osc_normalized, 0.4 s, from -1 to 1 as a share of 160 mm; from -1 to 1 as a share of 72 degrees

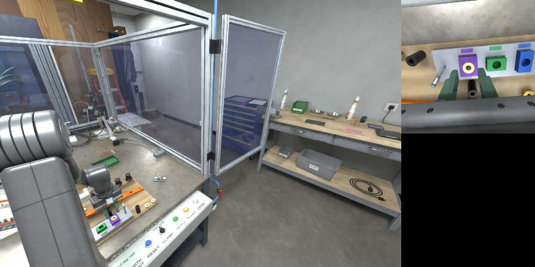R 514 -149 83, 0 0 -100, 0 100 0, 32. Base. Camera -106 -69 707, 61 -67 -42, -74 -67 0

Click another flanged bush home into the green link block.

[-0.056, -0.378, 0.272, 0.000, 0.000, 0.000, 0.41, 0.000, 0.000, 0.000]
